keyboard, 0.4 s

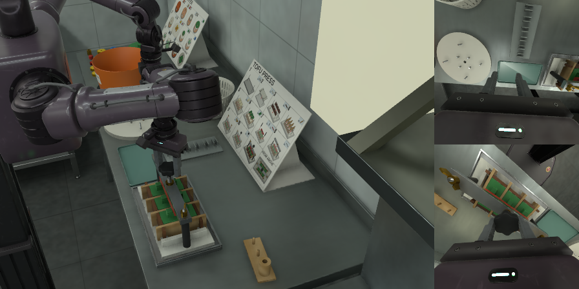R -152 816 1030, 0 100 1, -88 0 48, 48. L -226 777 1407, 0 100 0, 35 0 -94, 40. Base. Camera 1008, -1 58 81, 100 2 0

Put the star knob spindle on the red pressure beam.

R> w1 e18 z11
